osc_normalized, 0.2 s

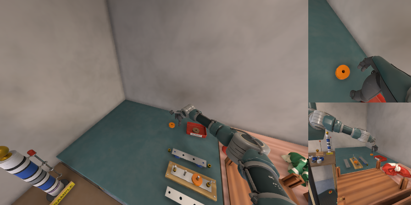R 741 -210 848, -1 1 -100, 100 2 -1, 64, tips 15 7 124, 24 86 125, 7 86 125, -10 41 66, -22 39 59. Base. Camera 143 -5 1453, 82 -1 -57, -2 -100 0

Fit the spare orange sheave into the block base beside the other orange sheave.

[0.062, 0.175, -0.033, 0.000, 0.005, -0.068, -0.33, 0.000, 0.000, 0.000, 0.000, 0.000, 0.000, 0.000, 0.000, 0.000, 0.000, 0.000, 0.000, 0.000, 0.000, 0.000, 0.000, 0.000, 0.000]
